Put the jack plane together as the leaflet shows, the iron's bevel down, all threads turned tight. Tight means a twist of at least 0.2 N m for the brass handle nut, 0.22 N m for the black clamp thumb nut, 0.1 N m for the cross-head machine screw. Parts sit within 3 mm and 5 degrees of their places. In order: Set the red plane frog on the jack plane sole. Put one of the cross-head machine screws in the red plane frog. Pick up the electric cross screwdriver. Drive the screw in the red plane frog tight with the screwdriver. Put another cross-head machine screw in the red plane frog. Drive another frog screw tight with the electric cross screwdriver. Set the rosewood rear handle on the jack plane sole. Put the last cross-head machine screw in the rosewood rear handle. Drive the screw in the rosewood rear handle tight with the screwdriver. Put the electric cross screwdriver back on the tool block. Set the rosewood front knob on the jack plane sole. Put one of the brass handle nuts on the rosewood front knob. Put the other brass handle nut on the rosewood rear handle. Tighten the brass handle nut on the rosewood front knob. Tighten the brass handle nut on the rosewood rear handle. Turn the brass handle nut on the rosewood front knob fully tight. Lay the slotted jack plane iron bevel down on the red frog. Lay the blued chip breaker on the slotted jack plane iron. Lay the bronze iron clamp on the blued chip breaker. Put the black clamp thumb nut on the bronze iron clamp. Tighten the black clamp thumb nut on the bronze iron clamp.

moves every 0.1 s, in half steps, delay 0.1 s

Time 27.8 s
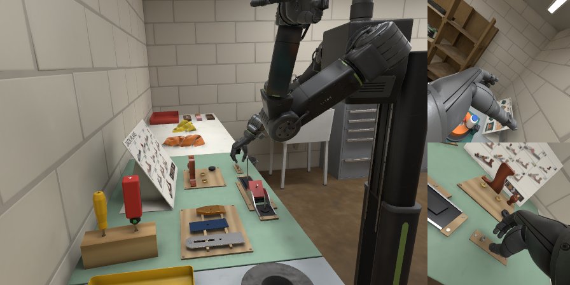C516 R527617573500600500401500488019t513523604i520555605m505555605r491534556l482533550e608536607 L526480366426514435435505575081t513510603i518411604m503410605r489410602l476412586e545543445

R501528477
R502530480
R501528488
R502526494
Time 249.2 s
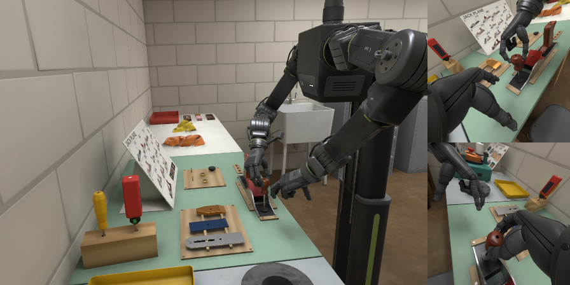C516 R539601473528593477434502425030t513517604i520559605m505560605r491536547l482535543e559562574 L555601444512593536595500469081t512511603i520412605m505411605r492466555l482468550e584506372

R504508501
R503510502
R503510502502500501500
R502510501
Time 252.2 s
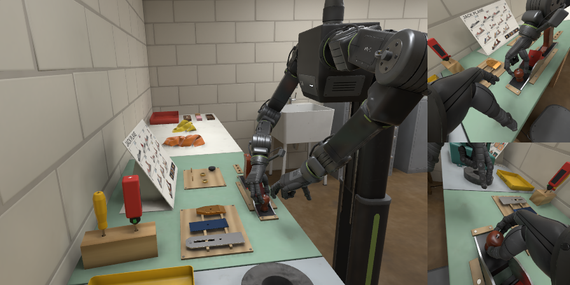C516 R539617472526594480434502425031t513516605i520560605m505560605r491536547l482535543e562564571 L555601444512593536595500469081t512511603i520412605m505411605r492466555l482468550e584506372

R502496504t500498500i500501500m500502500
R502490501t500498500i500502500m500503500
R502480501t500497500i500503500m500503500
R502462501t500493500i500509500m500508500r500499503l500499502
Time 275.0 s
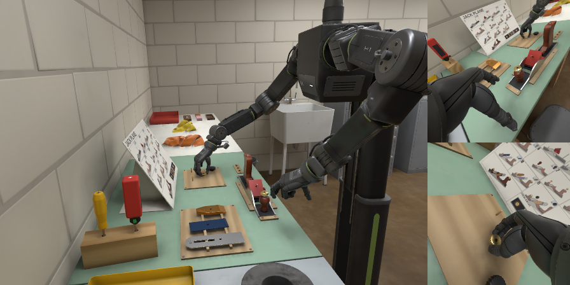C516 R484625556500600500415500447022t512519605i520553606m505553606r491533555l482532550e565552598 L555601444512593536595500469081t512511603i520412605m505411605r492466555l482468550e584506372

Rt502516496i499493498m500496497r500500497l501500498
Rt502516496m500495498
Rm500494498r500500498l501501498
Rt501509498i499495499m500496499r500500498l501500498
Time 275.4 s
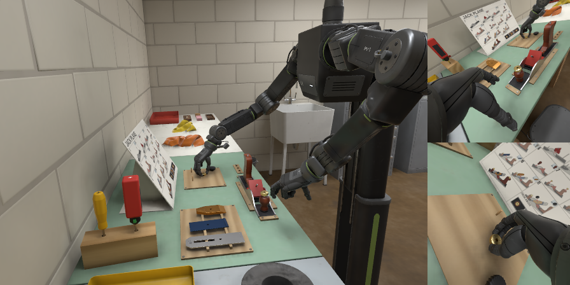C516 R484625556500600500415500447019t513522604i520553605m505554605r492534553l482533548e565552598 L555601444512593536595500469081t512511603i520412605m505411605r492466555l482468550e584506372

Rr500500498
Rr500500498l500500498
Ri499494498m500495498r500500498l500500498
hold
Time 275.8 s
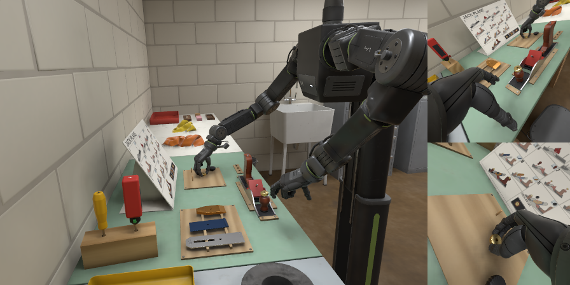C516 R484625556500600500415500447019t513522604i520553606m505555605r492534551l482533546e565552598 L555601444512593536595500469081t512511603i520412605m505411605r492466555l482468550e584506372

Rr500501498l500501498
R503496499 L498498506499498502500
R503488499 L493496517493496503500
R503474499499498502500 L480494540485492504500e452526510
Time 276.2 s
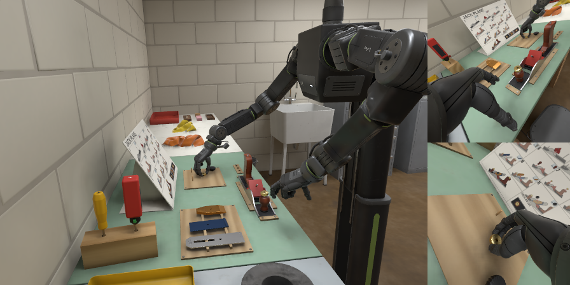C516 R484625556500600500415500447019t513522604i520552605m505554605r492534549l482534544e565552598 L555601445512593536595500469081t512511603i520412605m505411605r492466555l482468550e583506373

R506458499499496502500r500501499l500501499 L468490568477486506500e417552525
R507456500500494500500 L470490572475486505500e422562529
R506468499 L483492554481490504500e461556522
R504482501t501511497r500501499 Le504538508
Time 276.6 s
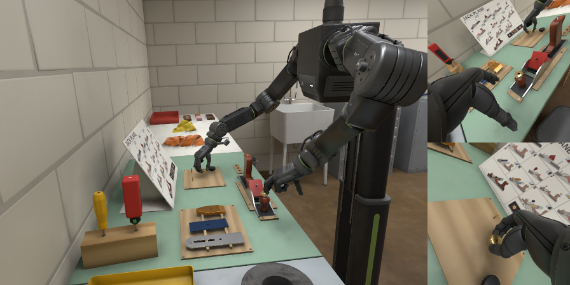C516 R484620556500600500416500445019t513522604i520552605m505554605r492535548l482535543e566550601 L549600453507596526597499476081t512511603i520412605m505411605r492466555l482468550e572514376

Rt501509498 L502498508e533526498
Le539518496
L503500499500500500500e542516495
Le539514496
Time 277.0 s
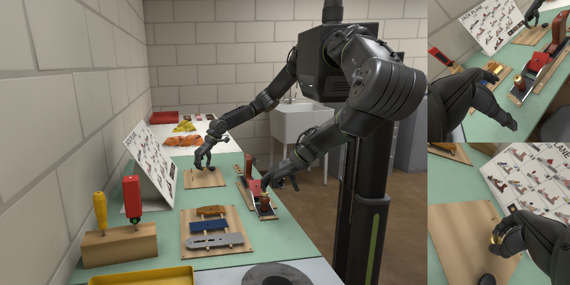C516 R485618556500600500417500445019t513522604i520552605m505554605r492536547l482535543e566550601 L549600455506597523597499477081t512511603i520412605m505411605r492466555l482468550e578518376

L500500500e538514497
Le537514499
Le539514500
Le539514500
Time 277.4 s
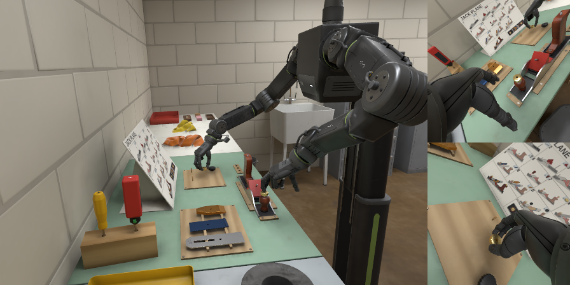C516 R484618556500600500417500445019t513522604i520552605m505554605r492536547l482535543e566549601 L549600455507597523597498477081t512511603i520412605m505411605r492466555l482468550e584520376

Le540516501
Le544518503
Le547520506
Le553522507
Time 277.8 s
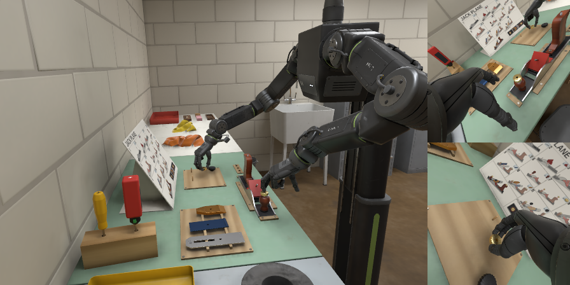C516 R485618556500600500417500445019t513522604i520552605m505554605r492536547l482535543e566549601 L549600455507597523597498477081t512511603i520412605m505411605r492466555l482468550e590523376

Le556524510
Le563528514
Le571532520
Le579536526
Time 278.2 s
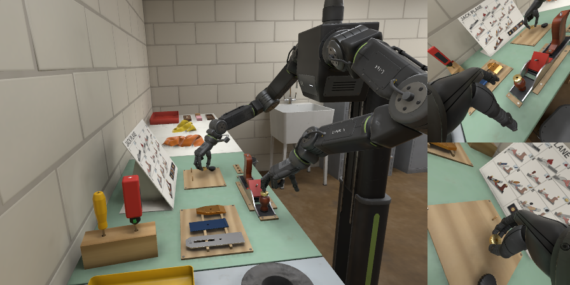C516 R485618556500600500417500445019t513522604i520552605m505554605r492536547l482535543e566549601 L549600455507597523597498477081t512511603i520412605m505411605r492466555l482468550e600527378

R506492499499496502500 L497498508496496502500t500497501i500504501m500503500e587556543
R516470494499484502500 L482496536485490504500t500491502i500509501m500509500e578604578
R528444488500470500500 L468492568474482506500t500488501i500511500m500512500e554650620
R540426484500460500500 L460490586468476507500t500489501m500512500
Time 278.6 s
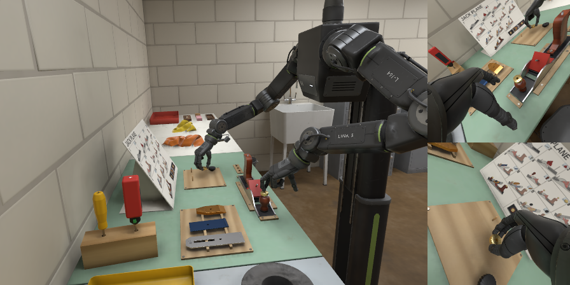C516 R486616555500600500419500441019t513522604i520552605m505554605r492536547l482535543e566548604 L547600457505598519598499480075t512506605i520420607m505416605r492466555l482468550e612540388

R545422480498452499500t502511497 L460492589469470506500t500490500m500512500
R549424478498450499500t502513497i499494498m500495498 L466498574476466503500t500490500i500505499m500512500e511620660
R550430476498448499500t502514496i499493498m500494498 L477506555482460502500t500490500i500511500m500512500e527588655
R551438475498448499500 L488514531490456500500t500490500i500512500m500505500e545556643
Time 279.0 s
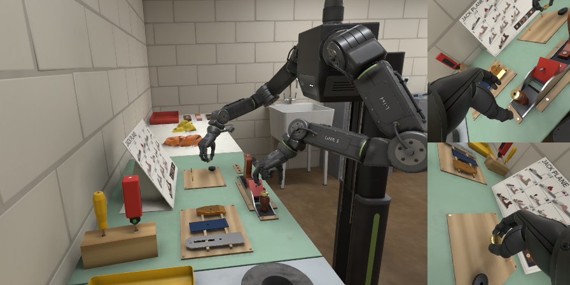C516 R492604552500600500436500423019t513522604i520552605m505554605r492536547l482535543e567541610 L541599470501600504600499496051t512492605i520427605m505431605r492466555l482468550e615562413

R550446474498448499500 L497520515494454501500t500492500i500505500m500505500e556532631
R550452474498448499500 L502522504497456501500t500497500i500505500e558516617
R550454474500446500500 L503520499497460501500t500501500i500501500m500501500e551506603
R549454475500446500500 L502516497500470500500t501493498i500506499m500505499r500500499l500500499e535502575
